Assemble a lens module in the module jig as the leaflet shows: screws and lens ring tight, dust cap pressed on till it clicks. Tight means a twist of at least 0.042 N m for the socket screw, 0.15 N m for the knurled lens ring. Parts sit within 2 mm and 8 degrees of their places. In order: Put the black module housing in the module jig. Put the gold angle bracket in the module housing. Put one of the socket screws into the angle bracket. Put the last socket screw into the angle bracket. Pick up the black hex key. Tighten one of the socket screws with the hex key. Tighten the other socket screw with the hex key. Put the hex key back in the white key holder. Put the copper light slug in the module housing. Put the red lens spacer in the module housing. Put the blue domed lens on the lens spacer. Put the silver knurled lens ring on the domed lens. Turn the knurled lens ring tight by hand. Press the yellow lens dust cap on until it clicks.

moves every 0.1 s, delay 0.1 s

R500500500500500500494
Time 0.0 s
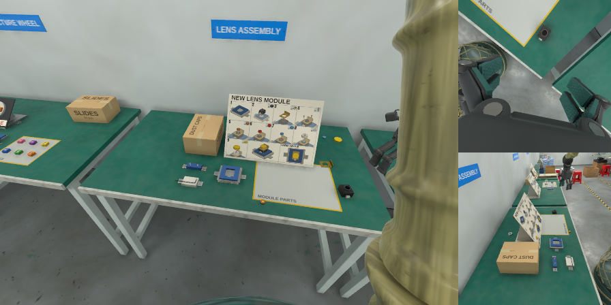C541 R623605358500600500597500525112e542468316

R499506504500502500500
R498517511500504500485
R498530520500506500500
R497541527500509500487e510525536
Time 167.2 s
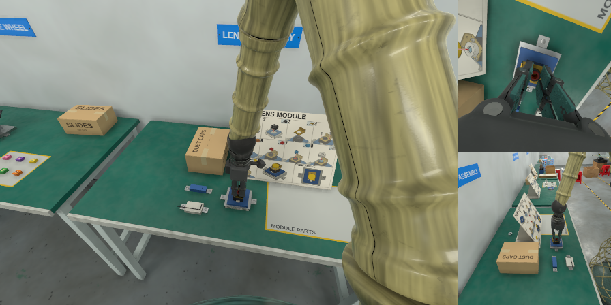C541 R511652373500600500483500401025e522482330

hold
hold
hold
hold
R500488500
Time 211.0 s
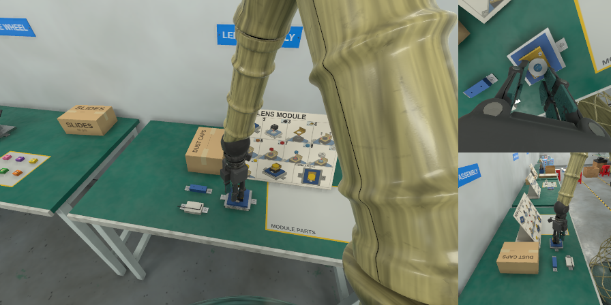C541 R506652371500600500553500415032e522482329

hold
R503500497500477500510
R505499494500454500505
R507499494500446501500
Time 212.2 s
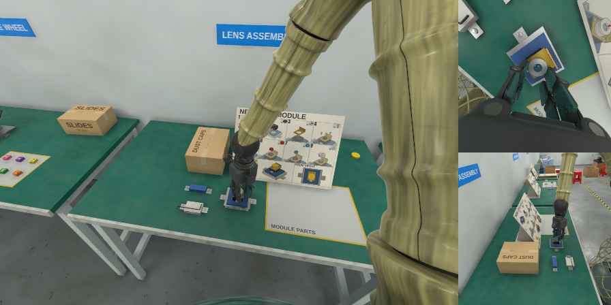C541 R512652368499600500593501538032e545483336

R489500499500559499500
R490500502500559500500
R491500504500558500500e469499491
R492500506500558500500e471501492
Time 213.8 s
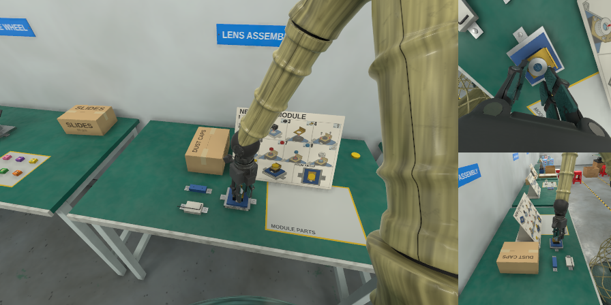C541 R512651368499600500592501538032e545483336

R489500499500559499500e459496489
R490500502500559500500
R491500504500558500500
R492500506500558500500
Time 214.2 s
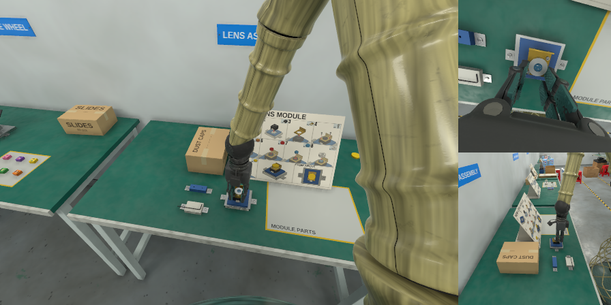C541 R508652369500600500588500453032e528482331

R494500506501550500510
R499500501501509500505
R504499496500465500500
R508499494500445501500e535498510
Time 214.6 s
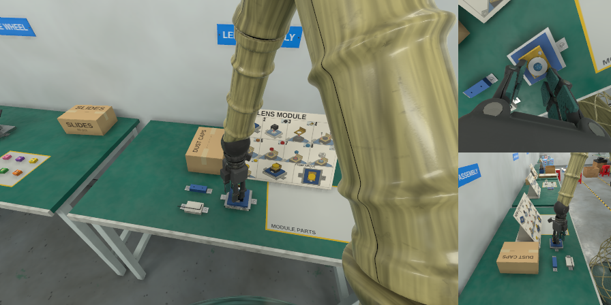C541 R507652370500600500564500423037e525482330

R509500495500441501500e538500511
R510500497500442500500e537502511
R509500499500442500500e538504511
R509500501500442500500e542506512
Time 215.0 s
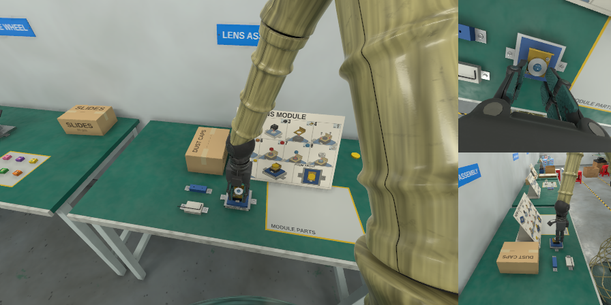C541 R511652368500600500600500501037e542482335

R508500503500451500463
R502499501500490500500
R494500498500532500500
R490500497500552499500
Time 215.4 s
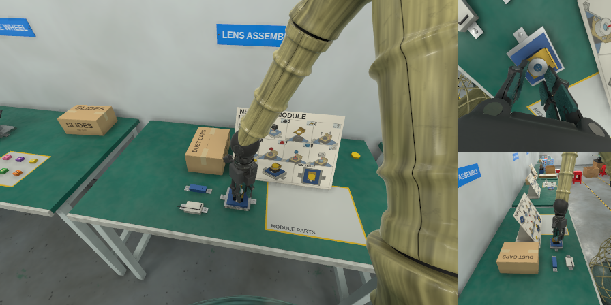C541 R513652369499600500588501547032e549484337

R490500499500556499500
R491500501500555500500
R491500503500555500500e470499491
R492500505500554500500e471500492
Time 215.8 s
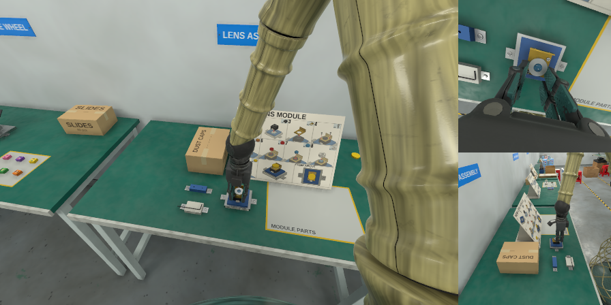C541 R509652369500600500591500459032e530482332

R493500506501550500500e473501492
R496500504501531500500e484500495
R499500501501511500500
hold
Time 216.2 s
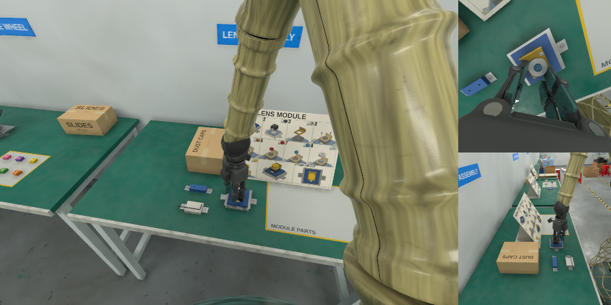C541 R507652371500600500553500415032e522482329

hold
R502499498500480500510
R505499496500461500505
R507500496500455500500
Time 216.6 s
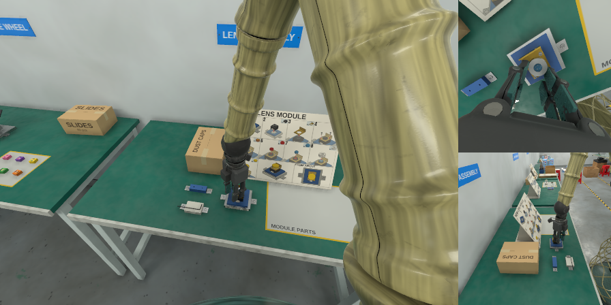C541 R507651370500600500569500427040e527481331

R507500497500454500500
R506500498499454500500
R507500499499455500500e532503510
R507500501500455500500e533504510
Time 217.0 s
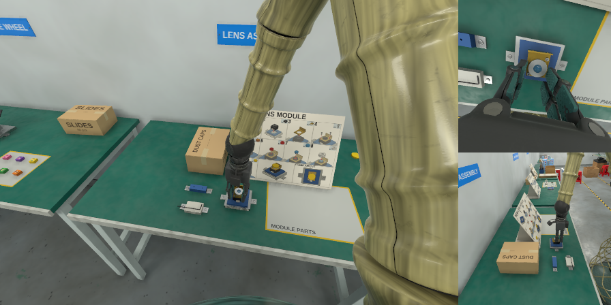C541 R510652369500600500599500489037e539482334

R506499502500461500463
R501499501500490500500
R496500499500522500500
R494500499500536499500
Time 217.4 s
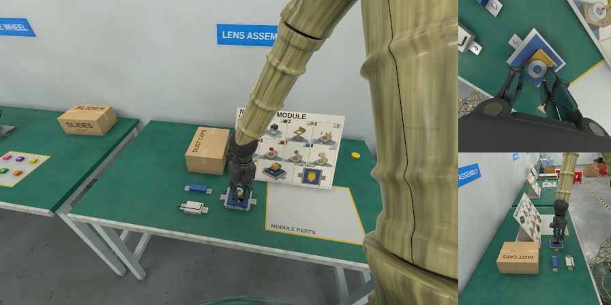C541 R511651369500600500598500521032e543483335

R494500500500539499500
R494500501501539500500
R495500502501538501500
R495500503500538500500
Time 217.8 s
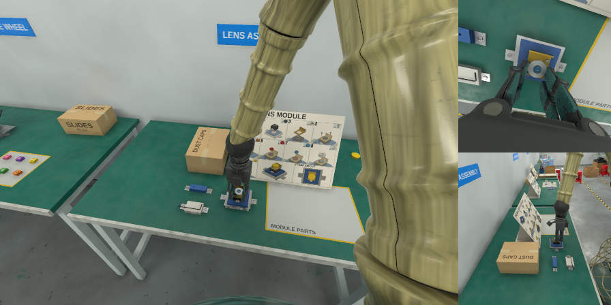C541 R509651369500600500593500464032e531482332

R496500503500536500500e483500496
R498500502501522500500e490500497
R499500501
hold
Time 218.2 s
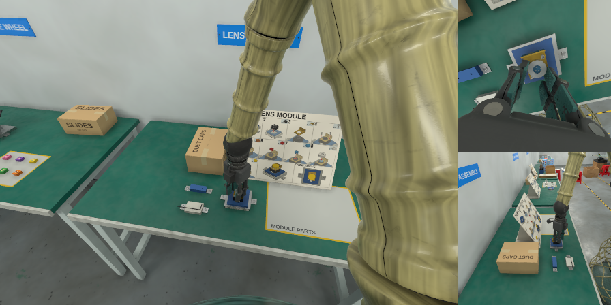C541 R508652370500600499572499430032e527482331

hold
hold
R502500498501479500510
R505500497500458500505
